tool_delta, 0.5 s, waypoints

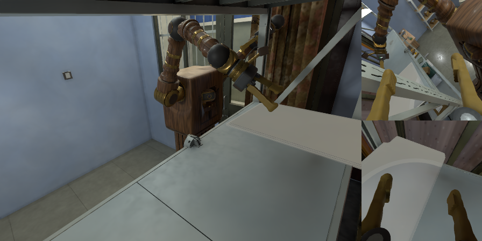R 267 198 543, 74 58 -34, -51 15 -85, 100. L 331 77 988, -78 39 -49, -35 39 85, 100. Camera 1634, -3 42 91, 100 8 0

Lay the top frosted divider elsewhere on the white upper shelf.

R504443558494514497500 L500500500
